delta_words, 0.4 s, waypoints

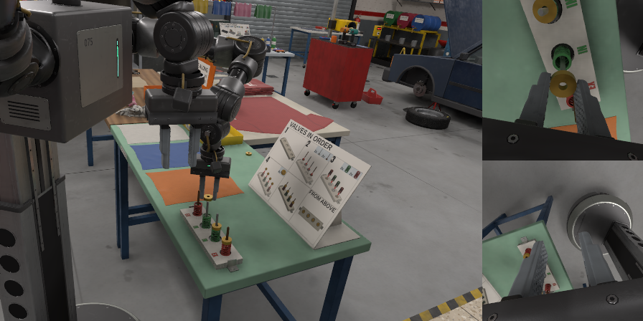R -78 285 612, 0 100 0, -93 0 -36, 36. L -35 572 1002, 0 100 0, -100 0 3, 27. Base. Camera 697, 4 41 91, 99 -11 0

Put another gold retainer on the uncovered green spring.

R right 1 away 1 ccw 1 L down 7 tipaway 0 close 26 B500500501
